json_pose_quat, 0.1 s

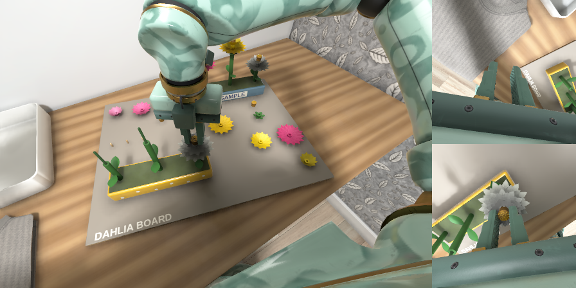R 427 -83 927, 0 0 -100, -50 -87 0, 17. L 380 343 1031, 0 0 -100, 61 -79 0, 21. Base. Head -24 54. Camera 194 -30 1226, 54 -24 -81, -41 -91 0
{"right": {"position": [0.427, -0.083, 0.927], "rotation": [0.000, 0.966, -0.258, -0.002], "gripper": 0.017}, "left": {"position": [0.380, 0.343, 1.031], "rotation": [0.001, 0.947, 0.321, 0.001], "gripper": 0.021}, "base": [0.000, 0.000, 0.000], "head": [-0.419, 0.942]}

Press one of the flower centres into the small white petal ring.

{"right": {"position": [0.428, -0.083, 0.930], "rotation": [0.001, 0.966, -0.258, -0.001], "gripper": 0.000}, "head": [-0.416, 0.941]}
